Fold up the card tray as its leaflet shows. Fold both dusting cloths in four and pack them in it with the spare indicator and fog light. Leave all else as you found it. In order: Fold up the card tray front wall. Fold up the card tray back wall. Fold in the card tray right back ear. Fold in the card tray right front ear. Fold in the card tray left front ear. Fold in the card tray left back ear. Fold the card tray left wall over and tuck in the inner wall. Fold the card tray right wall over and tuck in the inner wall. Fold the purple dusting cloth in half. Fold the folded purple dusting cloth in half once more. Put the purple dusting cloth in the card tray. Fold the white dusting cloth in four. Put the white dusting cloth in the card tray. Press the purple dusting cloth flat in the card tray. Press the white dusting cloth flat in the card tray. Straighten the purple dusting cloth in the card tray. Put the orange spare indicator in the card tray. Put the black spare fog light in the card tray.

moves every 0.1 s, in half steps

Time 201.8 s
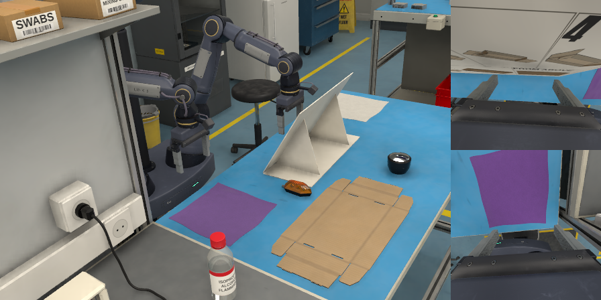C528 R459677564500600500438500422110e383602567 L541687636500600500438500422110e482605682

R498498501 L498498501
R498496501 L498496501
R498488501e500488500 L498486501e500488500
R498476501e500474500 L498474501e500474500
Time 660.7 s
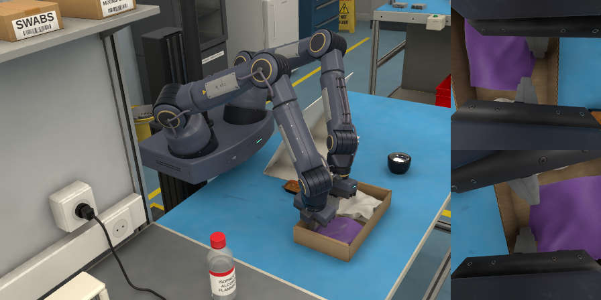C528 R545719532505592539570525433000e518604553 L559717539486597481428503569000e566608608

L504506507
L505504509
L505502509
L505500509
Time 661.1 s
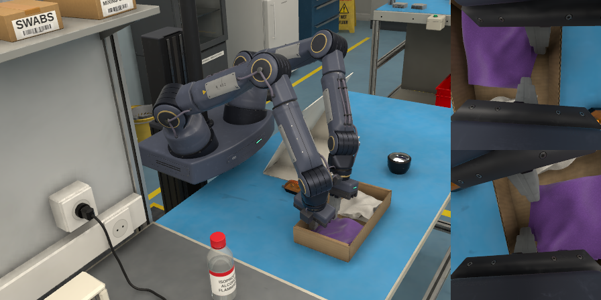C528 R545719532505592539570525433000e518604553 L560719540486597481428503569000e567608609

L505498509
L505498509
L507498508
L507498508
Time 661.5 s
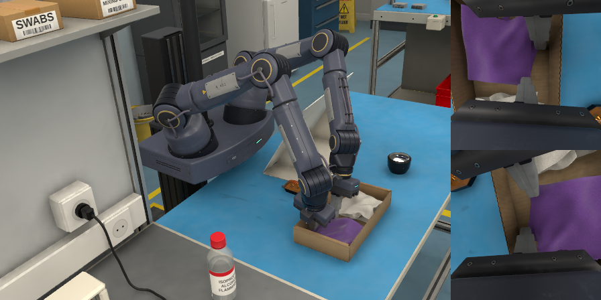C528 R545719532505592539570525433000e518604553 L561719542486597481428503569000e568608610

L507498508
L504500507
L506500506
L506498506
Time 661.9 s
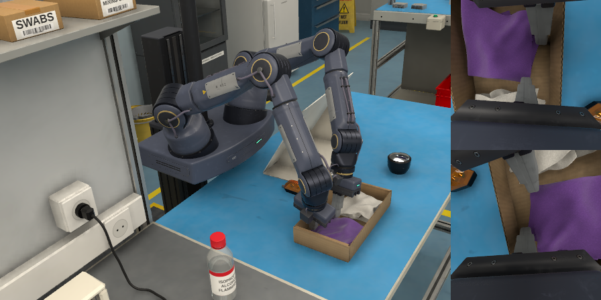C528 R545719532505592539570525433000e518604553 L563719543486597481428503569000e569608611

L504498505
L501498504
hold
hold
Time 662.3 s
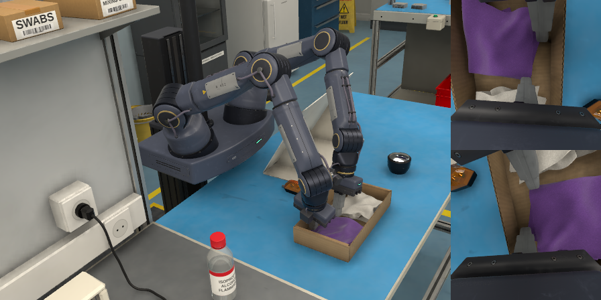C528 R545719532505592539570525433000e518604553 L564719544486597481428503569000e569607612

hold
L498496501
L498492501
L496488499498500501500
L495484498496500501500
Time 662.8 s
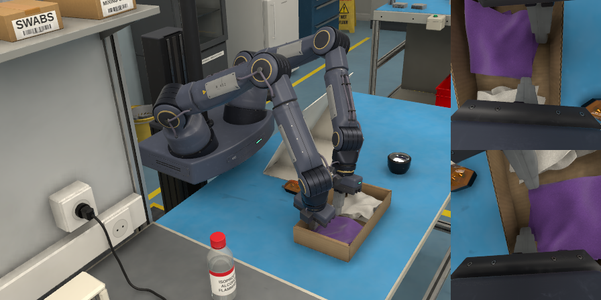C528 R545719532505592539570525433000e518604553 L564717544485597480428503569000e569607612

L494486494497500503500
L490488491495500504500
L487494487495500504500
L485496486495500504500
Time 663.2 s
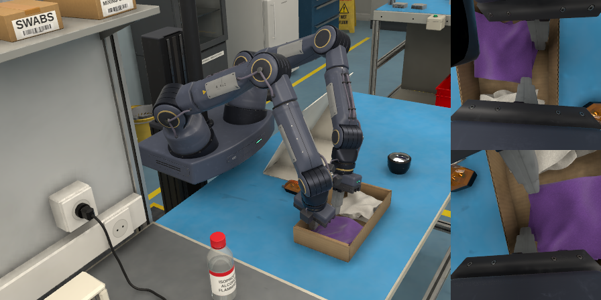C528 R545719532505592539570525433000e518604553 L562715541483596477428503569000e570606613

R499504503 L484498484495500504500
L487498486495500504500
L487502487495500504500
L488506489
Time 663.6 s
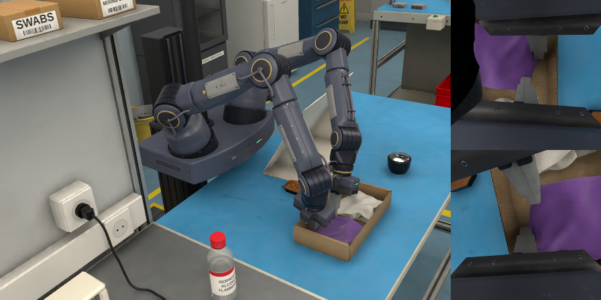C528 R545719532505592539570525433000e518604553 L559716538480595474427504569000e570608612

L491512492496500501500
R496502501 L494514496
L498512501
L498506501
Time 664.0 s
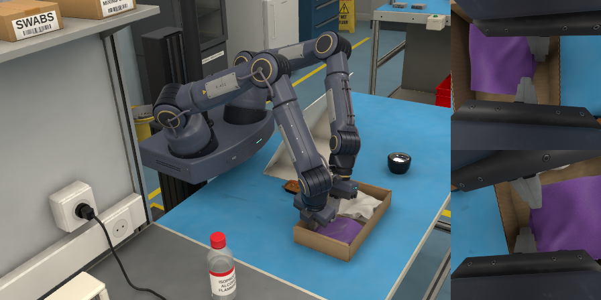C528 R545719532505592539570525433000e518604553 L558718537480594473427504569000e571610611

R499502503
L499500503
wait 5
L498500501
hold
L498502501
L498504501
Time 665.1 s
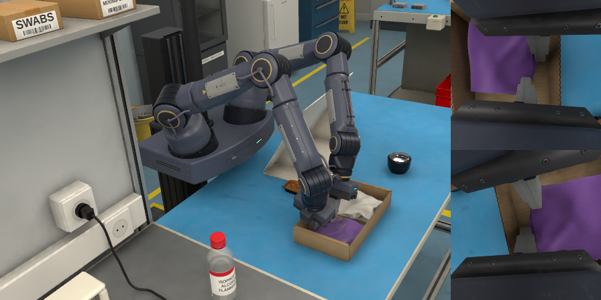C528 R545719532505592539570525433000e518604553 L558719537480594473427504569000e571611611

L499506503
L499498503
hold
hold
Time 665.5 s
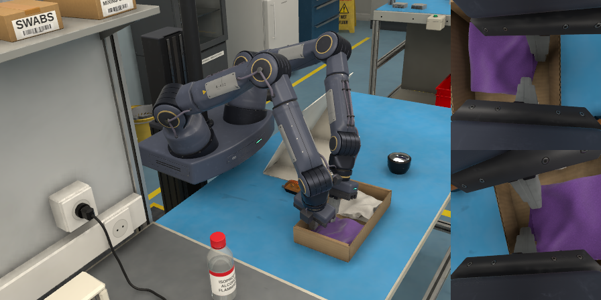C528 R545719532505592539570525433000e518604553 L558719537480594473427504569000e571611611

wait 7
L501502502
hold
L501502504
L504502505
L504500507
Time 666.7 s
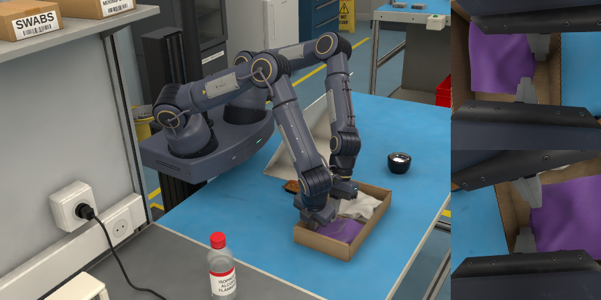C528 R545719533505592539570525433000e518604553 L559719537480594473428504569000e571611612

L504500507
L504502507
L506502506
L507500508
